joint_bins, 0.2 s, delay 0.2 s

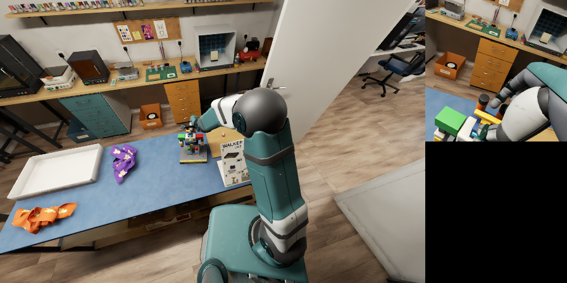R joints -36 31 111 -9 33, 538 382 1066, 0 40 -92, 98 17 8, 17, tips 15 25 124, 16 69 126, 6 43 74. Torso joints 743. Base. Head 7 53. Camera 14 183 1686, 59 8 -80, 13 -99 0

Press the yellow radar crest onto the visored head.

126 127 114 153 89 24 128 128 128 128 128 128 128 128 128 128 128 128 128 128 128
